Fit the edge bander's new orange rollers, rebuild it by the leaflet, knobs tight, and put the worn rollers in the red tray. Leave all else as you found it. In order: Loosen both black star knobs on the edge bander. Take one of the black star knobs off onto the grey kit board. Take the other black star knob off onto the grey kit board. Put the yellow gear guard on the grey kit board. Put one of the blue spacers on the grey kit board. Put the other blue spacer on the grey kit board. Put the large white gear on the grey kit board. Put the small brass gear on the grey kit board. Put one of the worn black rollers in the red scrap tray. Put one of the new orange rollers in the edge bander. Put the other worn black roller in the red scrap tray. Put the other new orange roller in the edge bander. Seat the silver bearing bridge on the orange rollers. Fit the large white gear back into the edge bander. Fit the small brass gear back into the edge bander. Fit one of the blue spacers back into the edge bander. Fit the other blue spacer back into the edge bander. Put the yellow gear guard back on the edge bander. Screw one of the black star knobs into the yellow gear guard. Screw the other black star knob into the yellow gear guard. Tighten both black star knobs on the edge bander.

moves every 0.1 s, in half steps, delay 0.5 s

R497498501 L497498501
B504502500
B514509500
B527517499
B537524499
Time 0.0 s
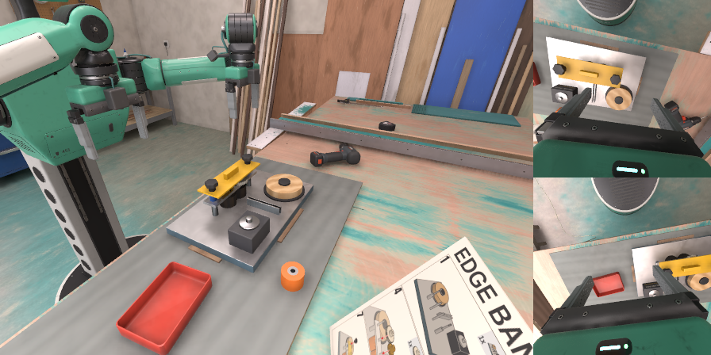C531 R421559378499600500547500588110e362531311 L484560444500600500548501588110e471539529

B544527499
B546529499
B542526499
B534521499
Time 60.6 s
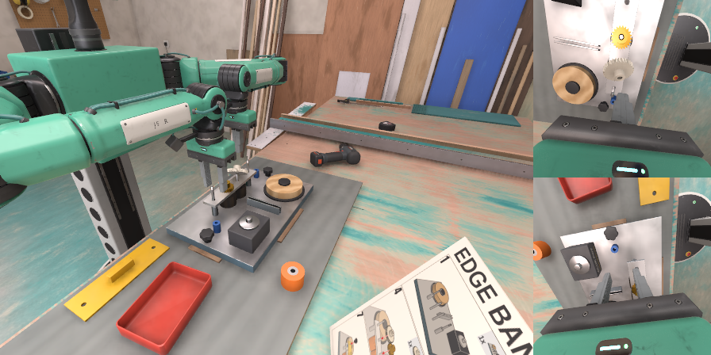C531 R466592395500600500412500548040e409538321 L479589442500600500413500549000e506542530

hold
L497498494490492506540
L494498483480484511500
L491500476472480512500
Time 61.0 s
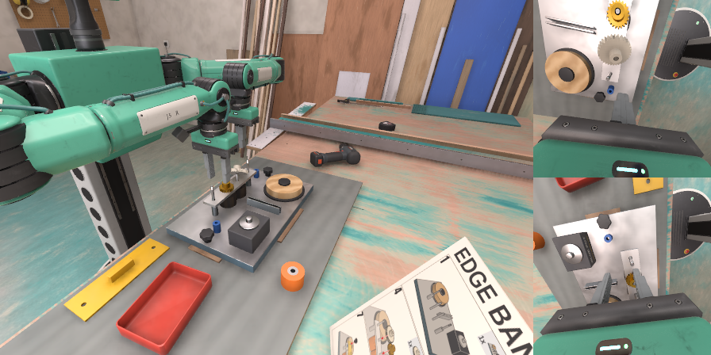C531 R467591397500600500412499548040e411538323 L479589446500600500412500548000e505543534

L490502473471480511500
L490504473470480512500
L492504474470478512500
L493506475469478510500
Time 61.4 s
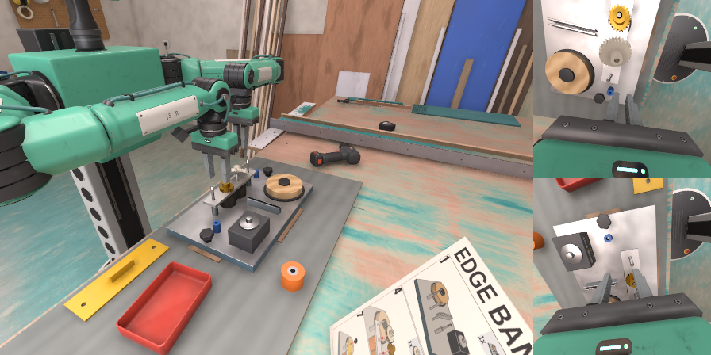C531 R467591398500600500412499548040e411538323 L479589444496600493410500543035e504544537

L494508478468480507500
L492510482468480507500
L494508483469478505500
L496508486470480504500
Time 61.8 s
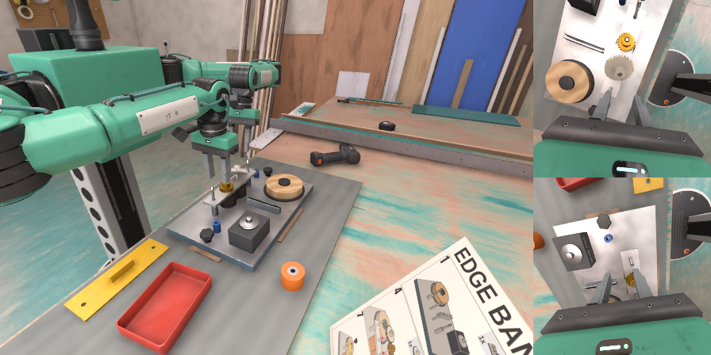C531 R467591398500600500412499548040e411538323 L478590439491595471404499529040e501550544

L497508489473482503500
L496506491480488502500
L497502494488494500500
hold
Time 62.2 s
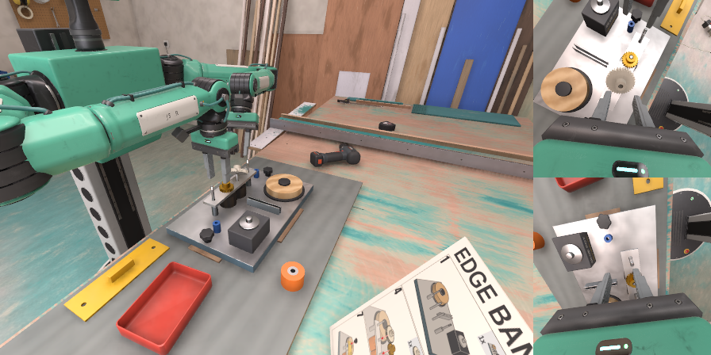C531 R467591398500600500412499548040e411538323 L477592435493586449401500514040e497555553

hold
hold
L498506496e503498490
L499512490
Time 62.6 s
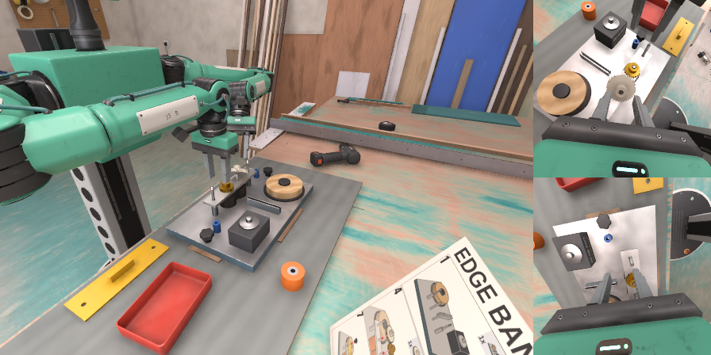C531 R467591398500600500412499548040e411538323 L477594433497578437400500505040e494559558

L499516486
L499516486
L496514486
L495514488
L497512489
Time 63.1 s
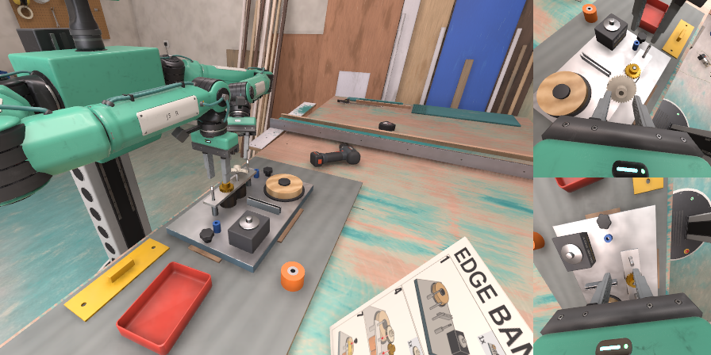C531 R467591398500600500412499548040e411538323 L477595432497577437400500504040e494559558

L498508492
L499504495
hold
hold
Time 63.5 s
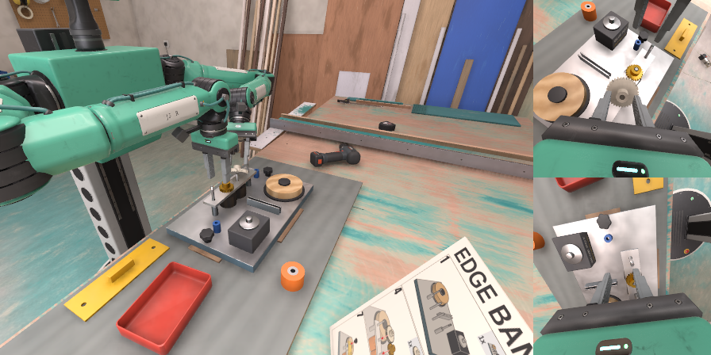C531 R467591398500600500412499548040e411538323 L477598429497577437400500504040e495561555

L498498499500500500460
hold
hold
hold
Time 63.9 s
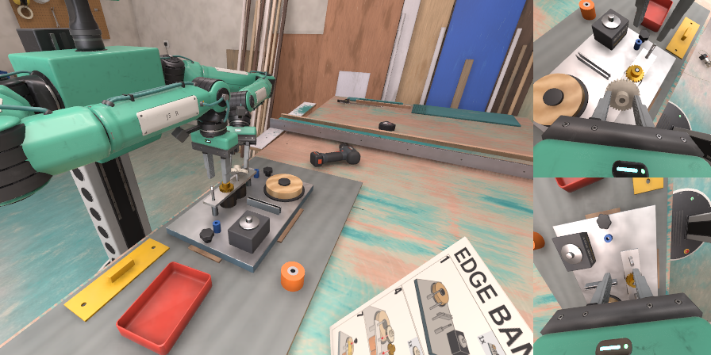C531 R467591398500600500412499548040e411538323 L477600428497577437400500504040e495562554

hold
hold
L497492501503500499500
L496484502507500500500
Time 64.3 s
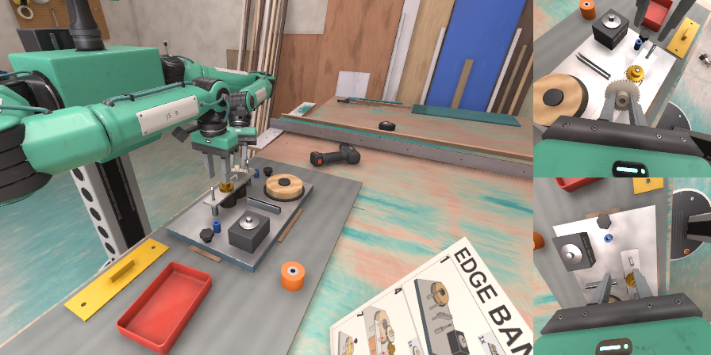C531 R467591398500600500412499548040e411538323 L477600428497577437400500504023e495562553

L496480502517504498500
L496478502529510498500
L495478504537512496500
L495478504538512494500
L493482505538512494500
L493482508538514494500e525460429
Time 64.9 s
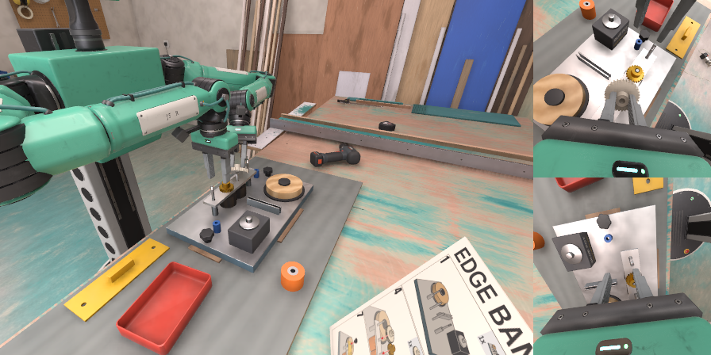C531 R467591398500600500412499548040e411538323 L477598428497580439400500505022e497560551

L495486509537514492500e521458429
L495488509537512492500
L497490510536512491500
L498492508530510492500
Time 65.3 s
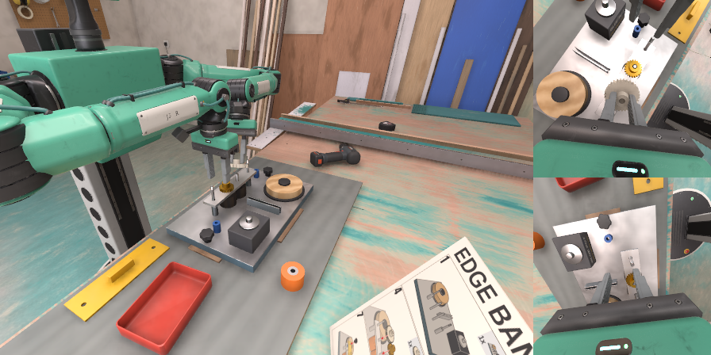C531 R467591397500600500412499548040e411538323 L477594429495592461401500513022e503553537

L497496505519506495500
L498496503508502498500
L499498502
hold
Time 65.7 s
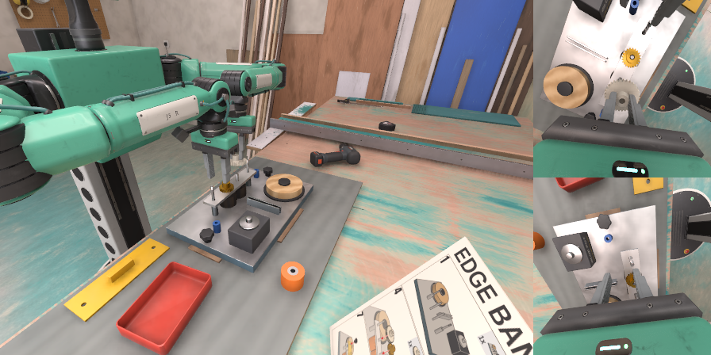C531 R467591398500600500412499548040e411538323 L476592431497599488403500522022e507545523

hold
hold
hold
L496500500
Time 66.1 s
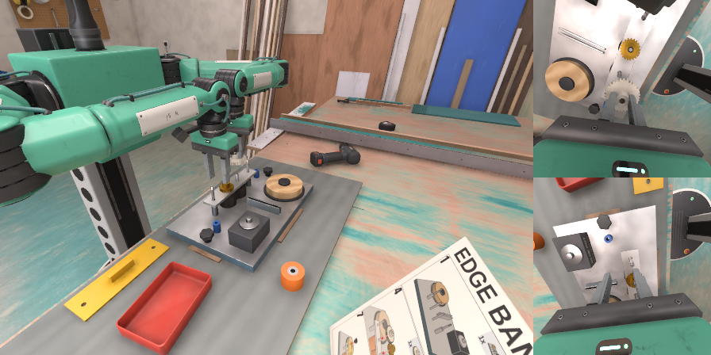C531 R467591397500600500412499548040e411538323 L476591432500600500404500526022e508543518

hold
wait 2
R500498512
R501498522 L497496501
R499498518
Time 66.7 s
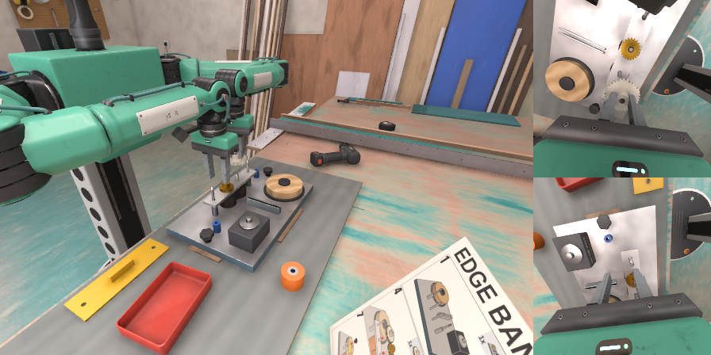C531 R467591398500600500412499548040e411538323 L476591432500600500403500526022e508544518

R497500510
hold
hold
L499492513503504499500
L500490532503508499500
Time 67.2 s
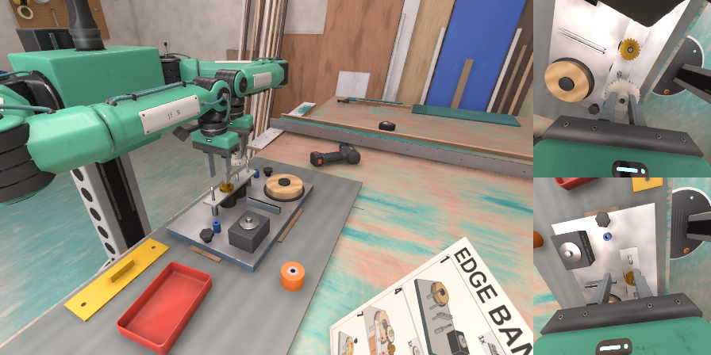C531 R467591400500600501413499548040e412538324 L476591432500600498403500526022e507544519

L501486554503514499500
L505486572500518500500
L512486590500522500500
R498498503 L520494604500522500500
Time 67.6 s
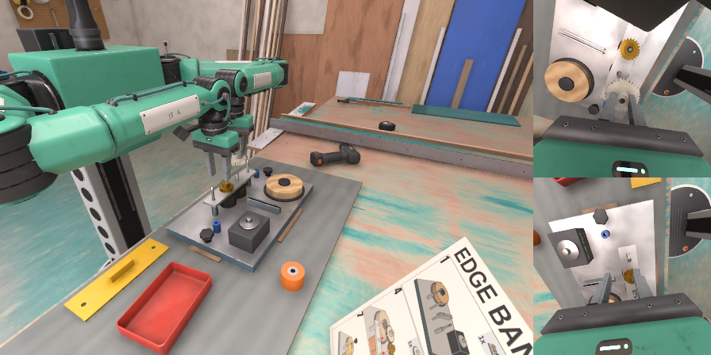C531 R467591400500600502413499548040e412538324 L476591432500600498404500526022e507544520

R500498512 L523522596502518501500
R502500524 L520554577502512501500
R503504539 L513580545e475528555
R504510549 L505588519500502500500
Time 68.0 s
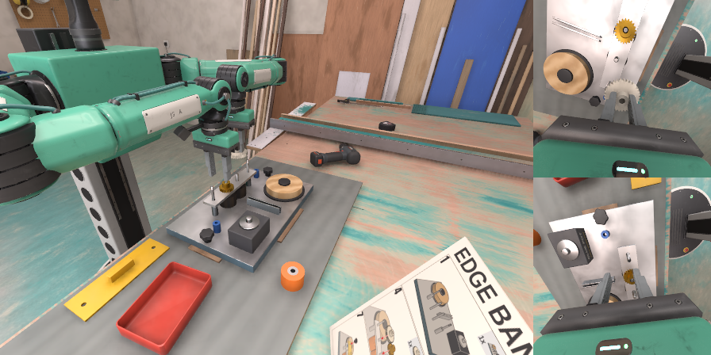C531 R467591400500600501412499548040e413538324 L477589444500600499407500537022e505543535

R503522543 L501580503
R501534531 L498562499
R499534518 L497546498
R499526506 L496536500
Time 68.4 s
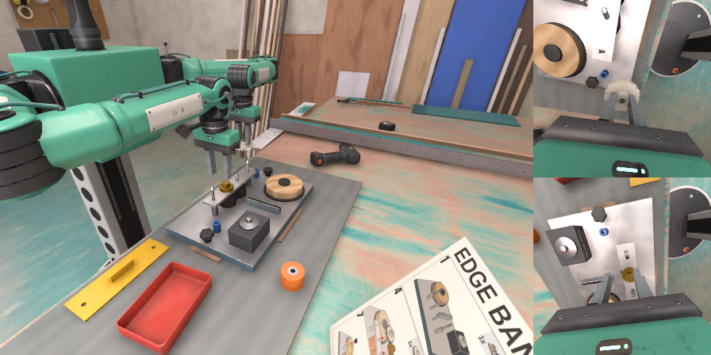C531 R467592404500600500412499548040e416538327 L482596462499600500412500547022e497547554

R497518501 L497524498
R496512500 L497512498
R496506500 L498506499
R498504499 L497502501501500498517
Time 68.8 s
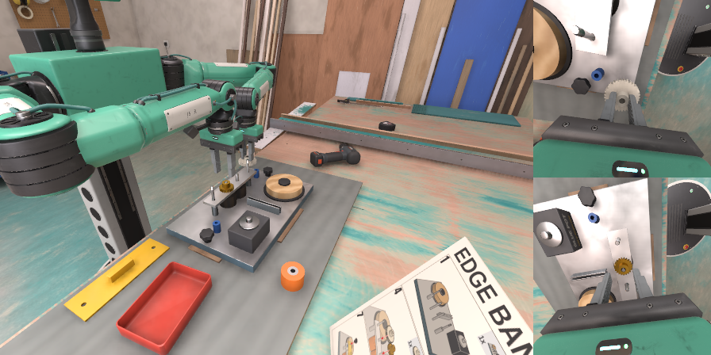C531 R468597412499600500412499548040e421542332 L482612464499600500412499548022e496553555

L497500501
hold
hold
hold
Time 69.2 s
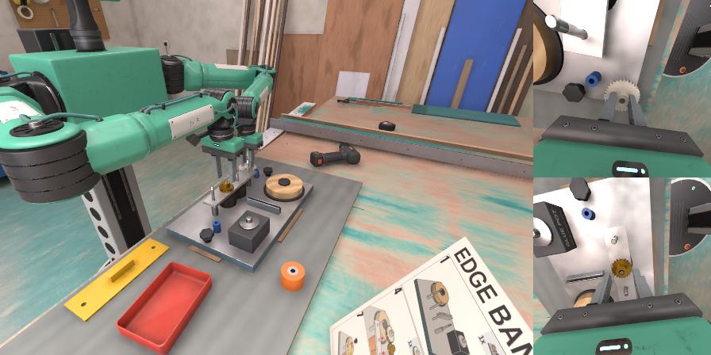C531 R468601413499600500412499548040e421544332 L482617464500600500412500548022e496555555

hold
R497506498e500496500
R498516496e500500500
R498516496e498510499
R497510498
R498504499
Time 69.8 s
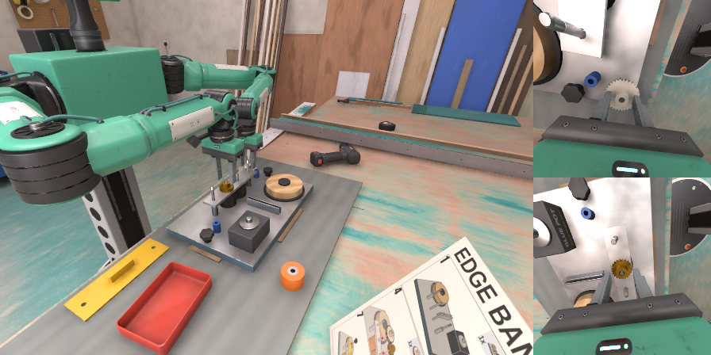C531 R468601413500600500412499548040e421544332 L482617464500600500412500548039e496555555

hold
L498498499
R497498498500500500460
hold
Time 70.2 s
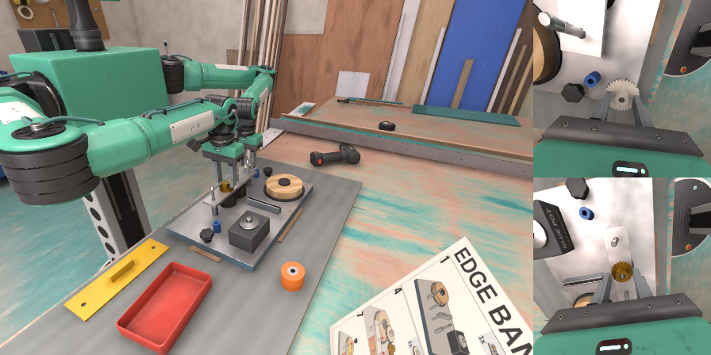C531 R468604412500600501412499548040e421544332 L482617464500600500412500548039e496555555

hold
hold
hold
hold
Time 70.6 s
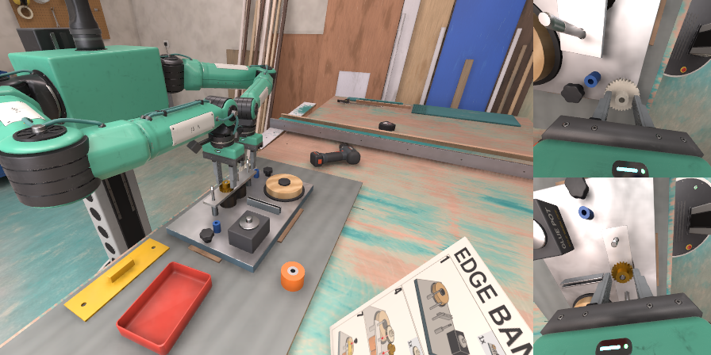C531 R468605412499600500412499548025e421545332 L482617464500600500412500548039e496555555

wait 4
R497494498 L498494499
R497490498 L498488499
R497480498 L497482501
R497472498 L496474500500500500521
R498464499 L497456498
R497460498 L498434496
R486452488 L496416484
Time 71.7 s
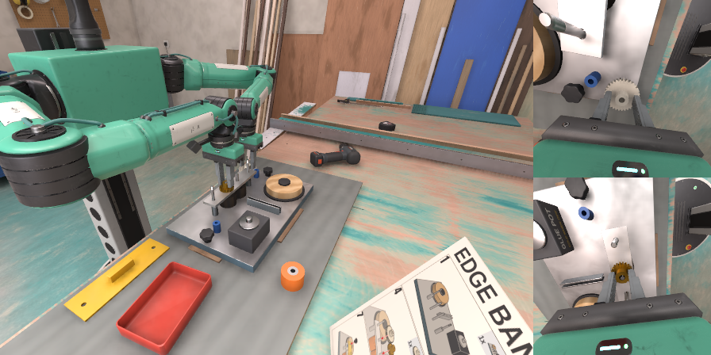C531 R468604412499600501412499548023e421545332 L482617464500600500412500548039e496554555

R473450475 L491408464
R454456452 L484426433e537468424
R435470432e431482439 L480454407
R426488420 L475478391
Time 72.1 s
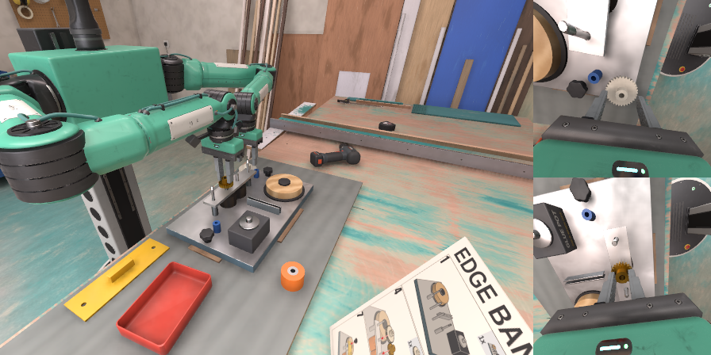C531 R468599412499600501412499548023e421541332 L482610464500600500412500548060e497551555

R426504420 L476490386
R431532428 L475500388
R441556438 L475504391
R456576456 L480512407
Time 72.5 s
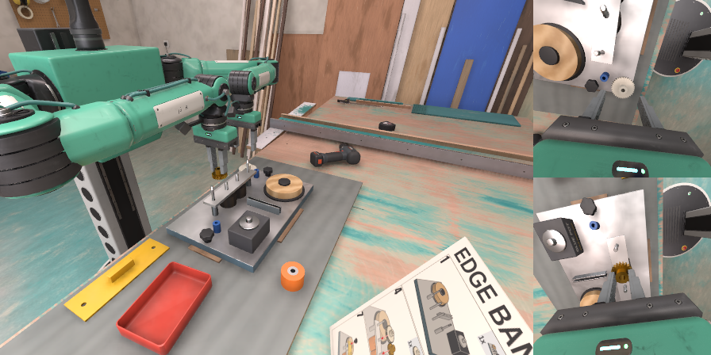C531 R462590405500600500412500548023e411537323 L480594454500600499412500548060e503545540

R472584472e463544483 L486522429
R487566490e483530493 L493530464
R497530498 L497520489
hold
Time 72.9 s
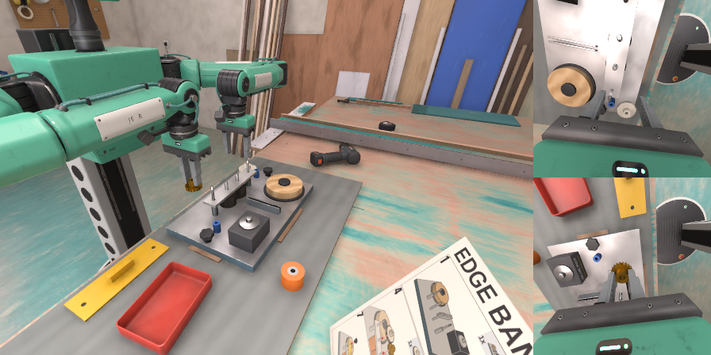C531 R447594389500600501412500548022e394541311 L476592430500600500412499548060e508545513

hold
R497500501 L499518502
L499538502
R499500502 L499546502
